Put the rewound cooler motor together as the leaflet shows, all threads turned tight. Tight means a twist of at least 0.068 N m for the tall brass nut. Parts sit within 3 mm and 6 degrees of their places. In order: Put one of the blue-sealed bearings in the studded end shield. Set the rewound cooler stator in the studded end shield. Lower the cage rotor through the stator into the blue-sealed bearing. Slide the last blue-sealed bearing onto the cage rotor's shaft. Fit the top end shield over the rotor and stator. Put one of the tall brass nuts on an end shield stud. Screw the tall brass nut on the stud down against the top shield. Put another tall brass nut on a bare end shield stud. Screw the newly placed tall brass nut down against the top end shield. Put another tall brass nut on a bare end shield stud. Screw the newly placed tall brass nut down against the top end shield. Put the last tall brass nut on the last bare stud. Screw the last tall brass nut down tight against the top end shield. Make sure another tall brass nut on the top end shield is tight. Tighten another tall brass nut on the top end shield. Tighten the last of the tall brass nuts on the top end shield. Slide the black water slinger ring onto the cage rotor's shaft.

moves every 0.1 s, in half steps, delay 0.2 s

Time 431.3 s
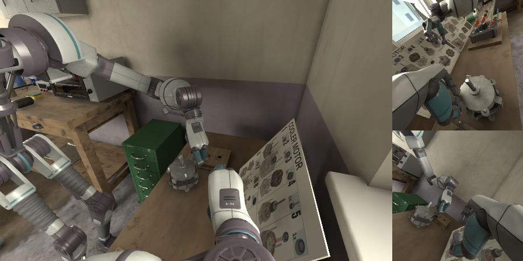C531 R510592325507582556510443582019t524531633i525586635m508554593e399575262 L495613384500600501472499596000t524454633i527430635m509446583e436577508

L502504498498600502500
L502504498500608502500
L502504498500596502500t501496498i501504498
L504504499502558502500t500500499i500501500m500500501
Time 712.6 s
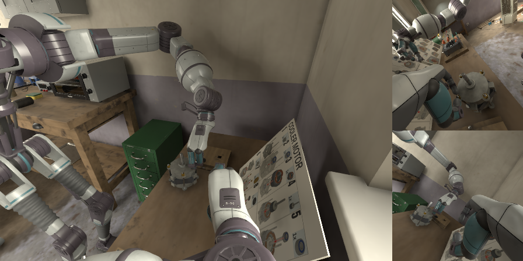C531 R510592325507582556510443582019t524531633i525586635m508554593e399575262 L495614383499600500522500598004t524459633i528425636m509445579e464510501

L500498500500464500500m499500507e502442486
L500498502500464498500m499501506
L498498502500466498500e501444482
L496500501500468500500m500500502e496484503
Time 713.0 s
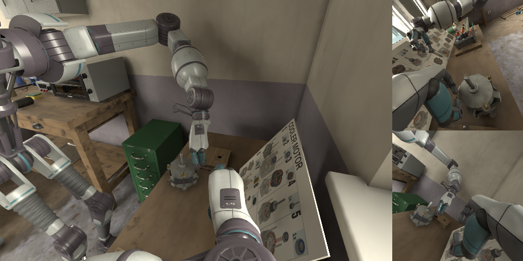C531 R510592325507582556510443582019t524531633i525586635m508554593e399576262 L495614383499600500495500600004t524459633i527424636m509445587e464501500

L496500503500468500500
L497506505500468500500e487550536
L504496499498468498500
L500500502500468500500
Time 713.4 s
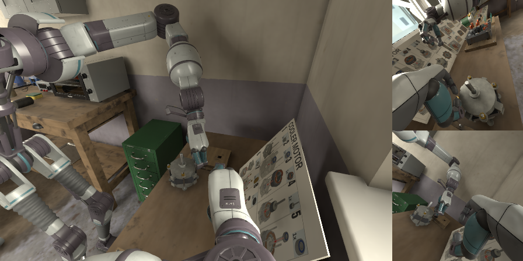C531 R509593325506582556510443582019t524531633i525586635m508554593e399576262 L494614383499600500469499595004t524459633i527424636m508446592e464496499

R500498500 L500498500500468500500
L500500500500468498500
L498502500500458498500
L498500502500438500500e498548502
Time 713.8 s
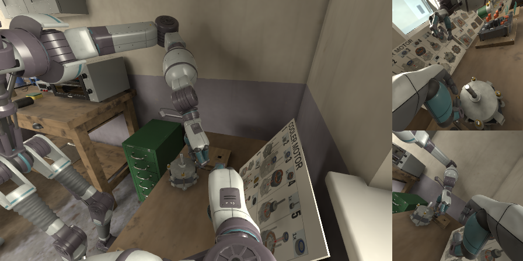C531 R510592325507582556510443582019t524531633i525586635m508554593e399576262 L495613384499600500448500585004t524459633i527424636m508446592e461506506

L496500503500422500500
L498498500500432498500
L498502498502464498500
L500500498502490498500
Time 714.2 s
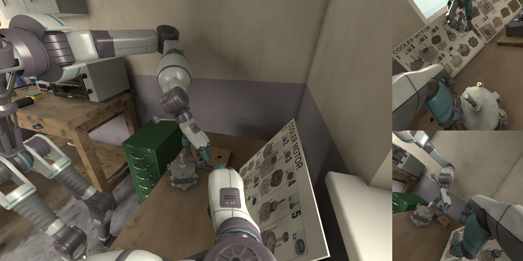C531 R510592325507582556510443582019t524531633i525586635m508554593e399575262 L495613384499600499423500564004t524459633i527424636m508446592e460516507

hold
hold
L500502502500524500500e494484511
L502502502502548500500
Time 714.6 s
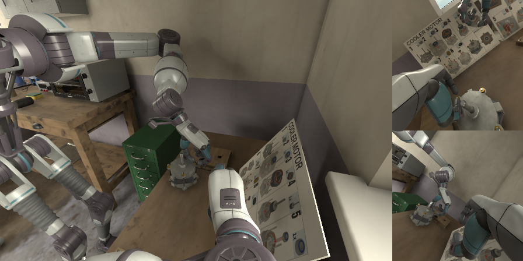C531 R510592325507582556510443582019t524531633i525586635m508554593e399575262 L495613384500600499410501544004t524459633i527424636m508446592e462519505

L502500502502562502500
L500502502500564502500e495456507
L502500500498564502500
L504500499498560500500
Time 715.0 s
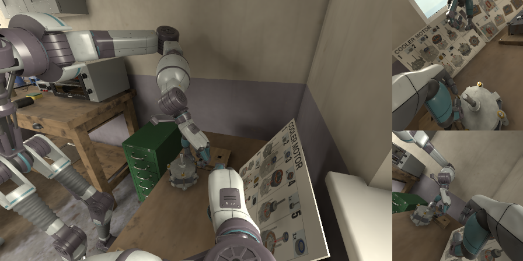C531 R510592325507582556510443582019t524531633i525586635m508554593e399575262 L495614384500600501425500566004t524459633i527424636m508446592e460515507

L504498499500538500500
hold
hold
L500500500
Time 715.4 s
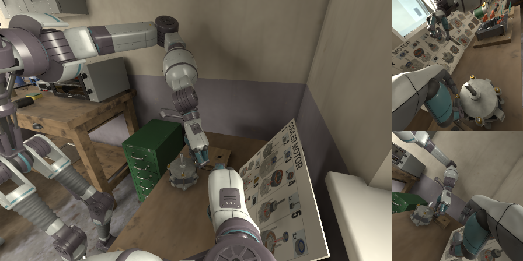C531 R510592325507582556510443582019t524531633i525586635m508554593e399575262 L495614384501600501455500589004t524459633i527424636m508446592e461505506

Lt500498500i500502500
L500498498498500502500t500495500i500505500
L500498498i500505500e497508507
Lt500496500i501505500
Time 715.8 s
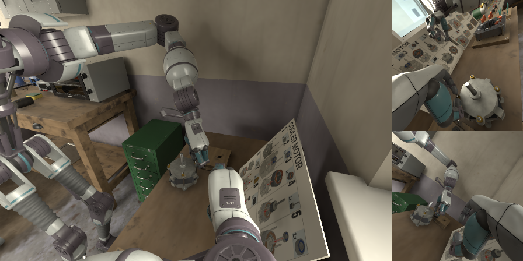C531 R510592325507582556510443582019t524531633i525586635m508554593e399575262 L495614384500600501456500590003t524459633i527425636m508446592e461504505

Lt500497500i501505500
Lt500501500i500501500
Lt500498498i500504497m500500499
Lm500500498
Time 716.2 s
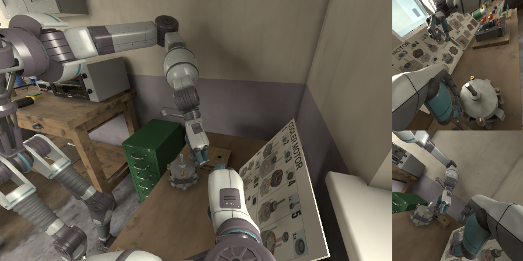C531 R510592325507582556510443582019t524531633i525586635m508554593e399575262 L495614384499600500456500590000t524454634i527429636m508446592e461505506

Lt500496499i501505498m500500497
Lt500496498m500500497
Lt500495498i501506497
Li501507497m500500498
Lt501494497m500500498
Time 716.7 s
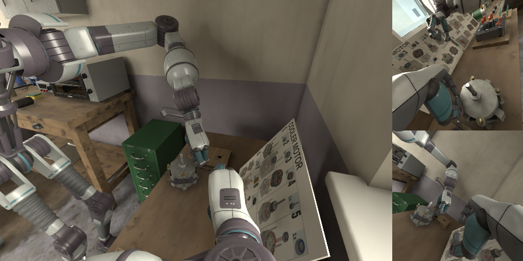C531 R510592325507582556510443582019t524531633i525586635m508554593e399575262 L495613384500600500456500590000t524454633i527430636m508446590e461505506

hold
Lt501493497i502508496m500500498
hold
Lt501492496i502509495
hold
Lt501491495i501510494m500500499
hold
Lt501490495i502511494m500500498
hold
Lt502489494i503512493
hold
Lt501488494i502513493m500500499
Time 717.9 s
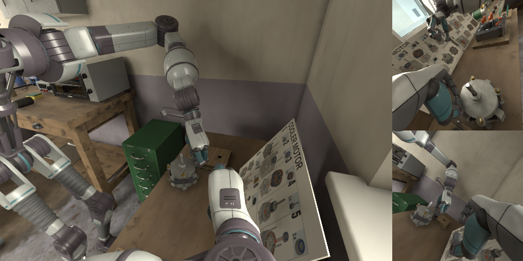C531 R510592325507582556510443582019t524531633i525586635m508554593e399575262 L495613384500600500456500590000t524454633i527430636m508446584e461505506

hold
Lt501487493i501514492m500499498
hold
Lt501486492i500515491
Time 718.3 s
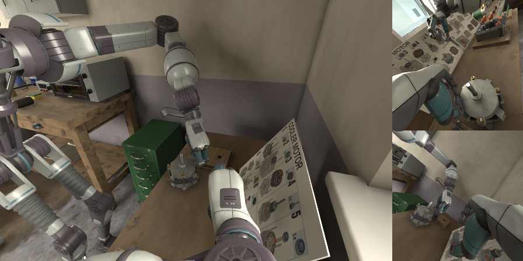C531 R510592325507582556510443582019t524531633i525586635m508554593e399575262 L495613384500600500456500590000t525454633i529430636m508446583e461505506

hold
Lt502484491i498515490m500500499
L498502500500502500500
L502502502500510500500t504484491i498516490m500500499e500498500
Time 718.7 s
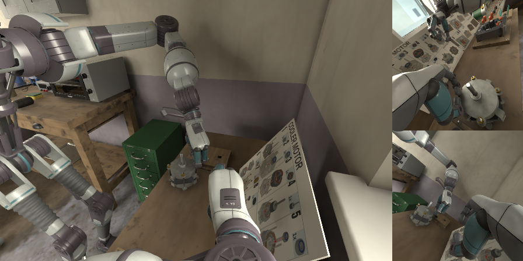C531 R510592325507582556510443582019t524531633i525586635m508554593e399575262 L495613384499600500456500590000t525454633i534431636m508445582e461505506

L504502501500516500500t506482490m500500499e503494493
L502502500500518500500e505494491
L502502500500520500500t504481489i502518489m500500499e503496495
L502502500500520500500
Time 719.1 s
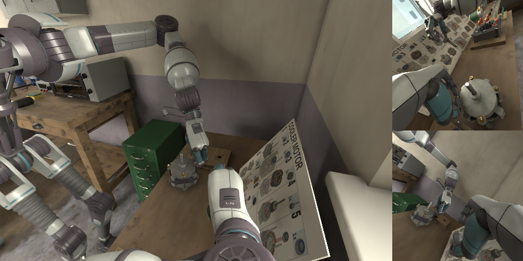C531 R510592325507582556510443582019t524531633i525586635m508554593e399575262 L495613384499600500460500592000t523454634i528430636m509445581e461504505

L502502500500520500500e502508498
L502502500500520500500
L500502500500520500500e499522504
L500502500500520500500
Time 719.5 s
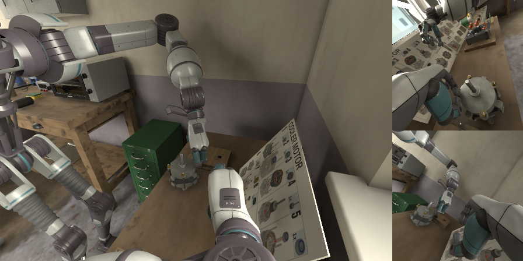C531 R510592325507582556510443582019t524531633i525586635m508554593e399576262 L495613384500600500474500597000t525454634i529431636m509445580e462504504

L500502500500520502500
L502502500500520500500
L502502500500520500500
L500502500500524500500
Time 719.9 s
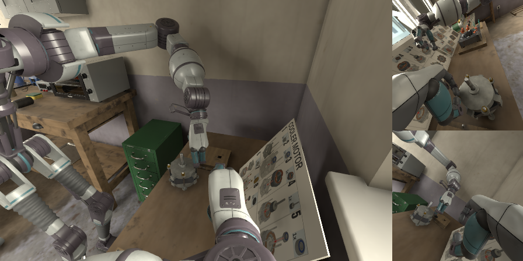C531 R510592325507582556510443582019t524531633i525586635m508554593e399575262 L495613384500600500486500599000t525454634i529430636m509445580e462508505

L500502500500528500500e505522493
L500502498500530500500
L500504498500530502500
L500504498500530502500
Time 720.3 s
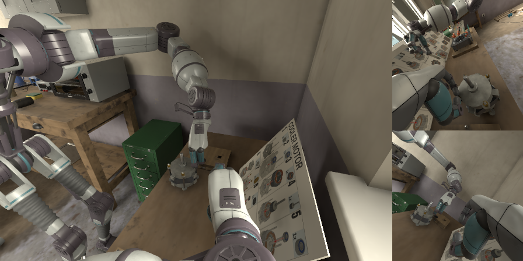C531 R510592325507582556510443582019t524531633i525586635m508554593e399575262 L495613383500600500504500600000t525454634i529430636m509445580e462512505

L500504500500530500500
L500504500500530500500e510514482
L500504500500530500500
L500504500502530500500
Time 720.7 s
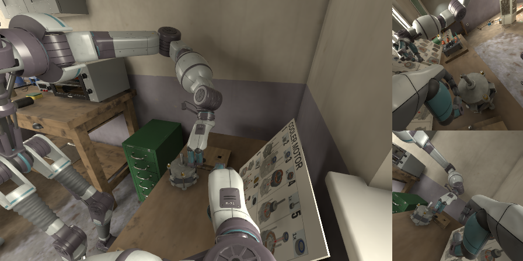C531 R510592325507582556510443582019t524531633i525586635m508554593e399576262 L495613383499600500525500597000t527455634i529430636m509445580e463517502

L500504500502528500500
L500504500502518500500
hold
hold
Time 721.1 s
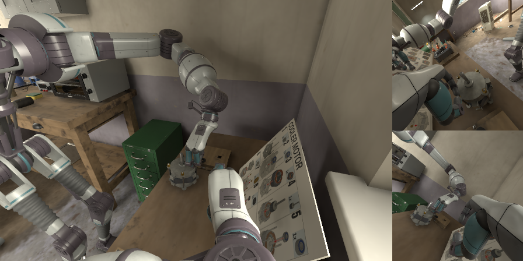C531 R510592325507582556510443582019t524531633i525586635m508554593e399575262 L495613383500600500544500590000t527455634i529430637m509445580e465519499

L500500500500500500500
hold
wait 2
Lt500484491i501516490m500500499
Lt500494497i500506497
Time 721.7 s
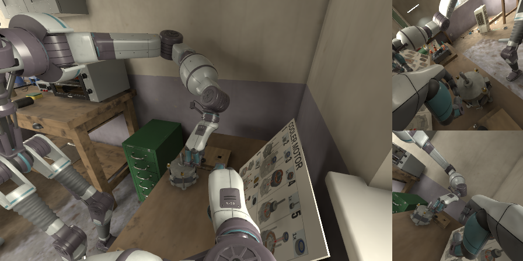C531 R510592325507582556510443582019t524531633i525586635m508554593e399575262 L495613383500600500547500588000t527455634i529430637m509445580e466520498

Lt500501500i499500500m500500501
Li499499500m500500501
Lt501501500i500498500
Lt500502500
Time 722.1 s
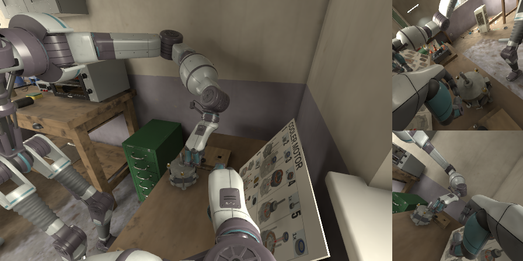C531 R510592325507582556510443582019t524531633i525586635m508554593e399575262 L495613382500600500547500588000t527455634i529430637m509445579e466520498

Lt500503500i500496500m500500501
Lt498504499i498495499m500501506
Lt498502499m500502509
Li498499499m500501509
Lt498500500m500500506
Lt499500500m500499504
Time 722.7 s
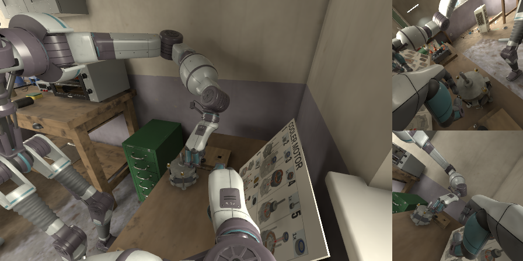C531 R510592325507582556510443582019t524531633i525586635m508554593e399575262 L495613383500600500547500588003t526459633i528425636m509446584e466520498

hold
hold
L498502502500488500500
L499504504500474500500
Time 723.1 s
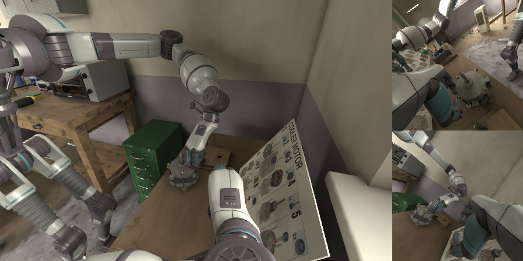C531 R510592325507582556510443582019t524531633i525586635m508554593e399575262 L495613383500600500547500588004t524459633i527424635m509446592e466520498

L499504506500458500500e484482529
L499502506500448500500
L499500504500444498500
L497502505500444498500e490452516
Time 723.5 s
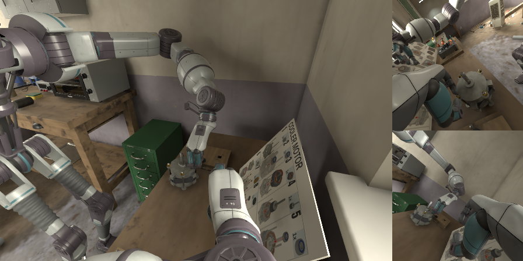C531 R510592325507582556510443582019t524531633i525586635m508554593e399575262 L495614383499600501527500596004t524459633i527425635m509446592e464518501

L498498502500458498500
L498498500498480500500
hold
hold
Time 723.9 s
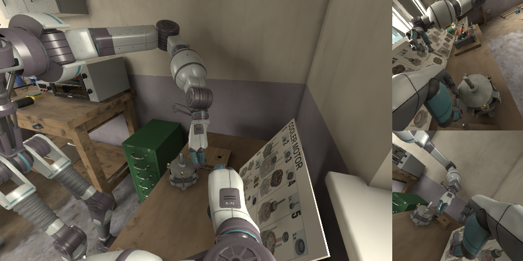C531 R510592325507582556510443582019t524531633i525586635m508554593e399575262 L495614384500600501494499600004t524459633i527425635m509446592e462509505

L502498500500500498500
L502498498502498498500t500496500i501504500
Lt500495500i501505500
Li501505500
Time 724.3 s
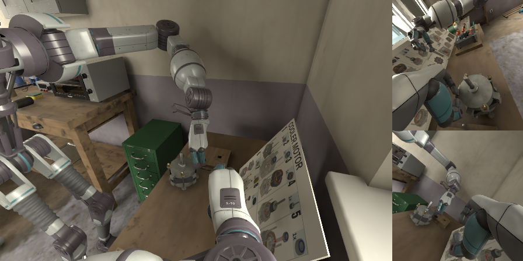C531 R510592325507582556510443582019t524531633i525586635m508554593e399575262 L495614384500600500493500600003t524459633i527425635m509446592e462509505

Lt500497500i500505500
Lt500502500i500502500
Lt500498498i500503498m500500499
Lm500500498
Lt500497499i500504498m500500497
Lt500496499i501504498
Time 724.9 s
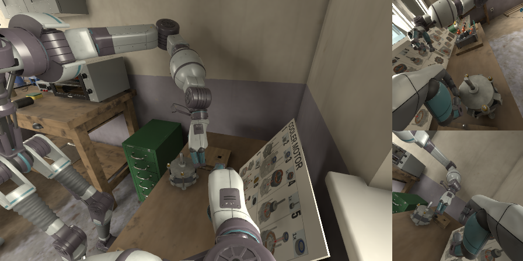C531 R510592325507582556510443582019t524531633i525586635m508554593e399575262 L495614384501600501492499600000t524455632i527430635m509446591e462508505

Li501505498m500500498
Lt500495498m500500498
Li501506497m500500498
Lt501495498i501507497m500500498
hold
Lt501493497i502508496m500500498
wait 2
Lt501492496i501509495m500500499
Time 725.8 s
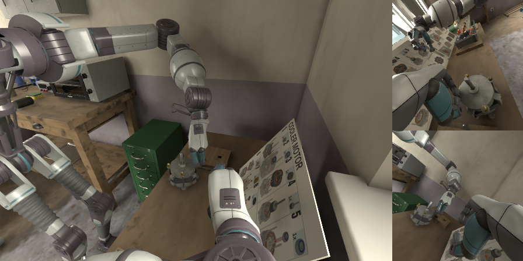C531 R510592325507582556510443582019t524531633i525586635m508554593e399575262 L495613384501600501492499600000t524454633i527430636m509445586e462508505

hold
Lt501491495i502510494m500500499
hold
Lt501490495i502511494m500500499
hold
Lt501488494i502512493m500500498
hold
Li502513493
Lt501487493i501514492
